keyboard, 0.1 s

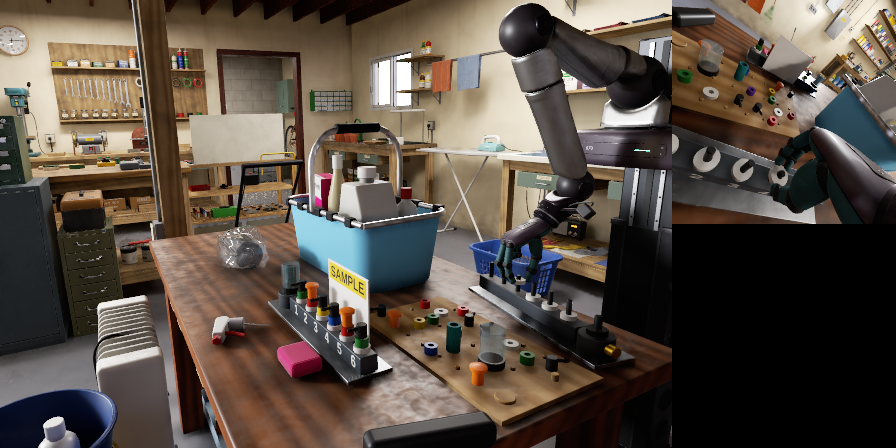R 404 358 974, -3 100 0, -100 -3 -3, 22, tips 13 25 125, 24 62 126, 6 62 125, -10 43 56, -22 42 51. Base. Camera 435, -1 22 97, 100 3 0

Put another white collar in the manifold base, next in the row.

> f5 x15
